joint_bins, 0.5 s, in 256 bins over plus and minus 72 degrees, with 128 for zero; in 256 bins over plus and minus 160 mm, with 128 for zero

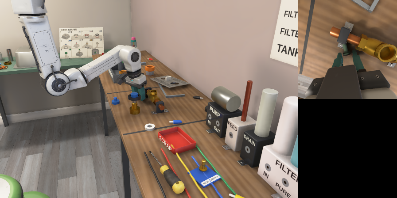R joints -59 -2 41 110 3 -97 -10, 732 61 22, 19 10 -98, 48 -88 0, 33. Torso joints 563. Camera 408 -967 497, 31 86 -41, 94 -35 -1

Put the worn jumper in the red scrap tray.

128 128 128 127 128 129 128 0 128
